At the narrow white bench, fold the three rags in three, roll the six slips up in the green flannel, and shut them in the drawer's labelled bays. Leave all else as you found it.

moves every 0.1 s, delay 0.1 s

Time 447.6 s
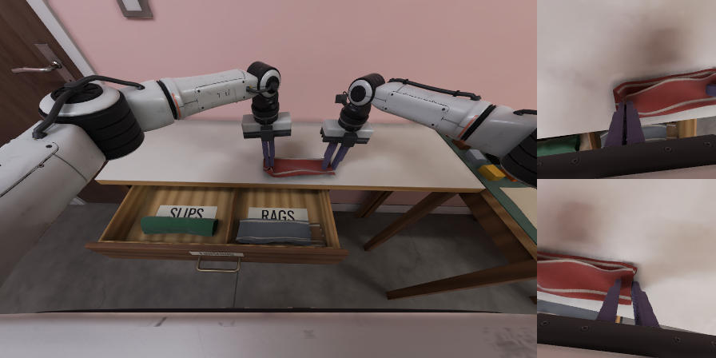C552 R553617354494600500600506501022e600542293 L502611353506600500600494502003e442537304 E500552

R500502499500500500497
R500502499500500500497
R500502500499500500497
R500502500499500499497
R500502499500500499497
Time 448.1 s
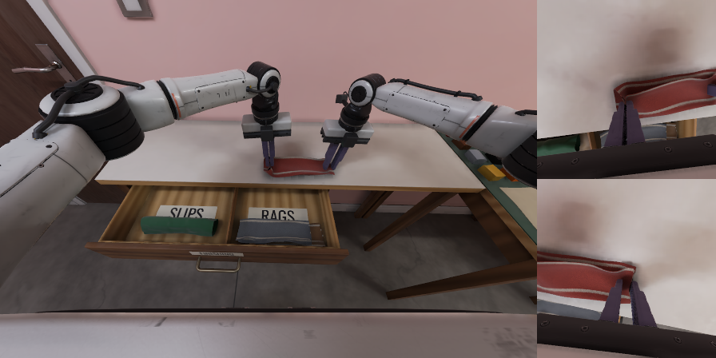C552 R553617354493600500600507501017e600542293 L502611353506600500600494502003e442537304 E500552

R500502499500500500497
R501503499500500500497
R500503500500500500497
R500503500499500500497
R500503499499500500497
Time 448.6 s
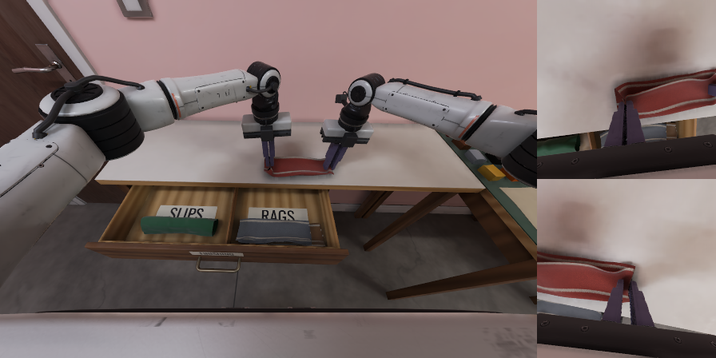C552 R553617354494600500600506501013e600542293 L502611353506600500600494502003e442537304 E500552

R501503499500500500497
hold
R500504500500500500497
R500503500500500499506
R500504499499500499506
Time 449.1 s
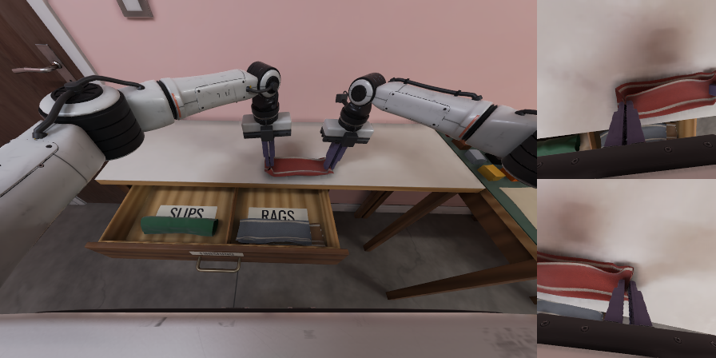C552 R553617354493600500600507501009e600542293 L502611353506600500600494502003e442537304 E500552

R499504499
hold
R498504499
hold
R498504499
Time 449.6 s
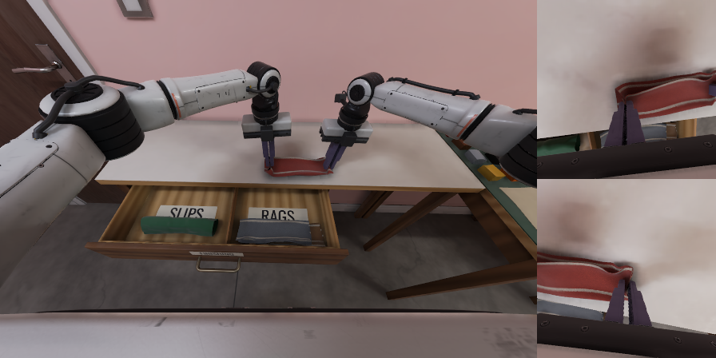C552 R552617354494600500600506501007e599542293 L502611353506600500600494502003e442537304 E500552

R499505500500500500506
hold
R501504499500500500506
hold
hold
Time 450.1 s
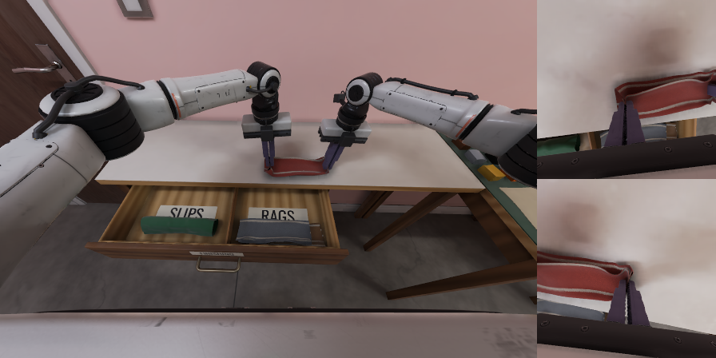C552 R551617354494600500600506501005e599542293 L502611353506600500600494502003e442537304 E500552

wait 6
R501501500499499499500 L500499500
R501498499 L500499500500499500500
R501496499500499500500e501495500 L500498501
R500493500e501494500 L500498501500499500500
R500491500500499500506e501493500 L499498500
